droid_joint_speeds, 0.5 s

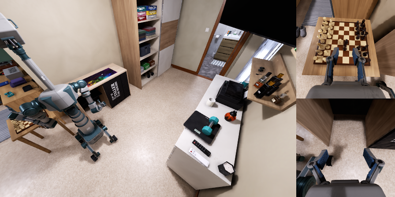R joints -22 -9 37 88 70 -39 92, 247 -362 447, 73 6 -68, 9 -100 0, 96. L joints 17 -2 35 121 21 -85 150, 509 407 790, 77 -1 -63, 0 -100 1, 40. Torso joints 266. Base. Camera -1138 9 1789, 44 -55 -71, -79 -62 0

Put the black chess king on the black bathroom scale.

[0.00, 0.00, 0.00, 0.00, 0.00, 0.00, 0.00, 0.00, -0.04, -0.07, 0.00, -0.42, 0.00, 0.44, -0.20, 0.58, 0.000, 0.000, 0.000, 0.000]
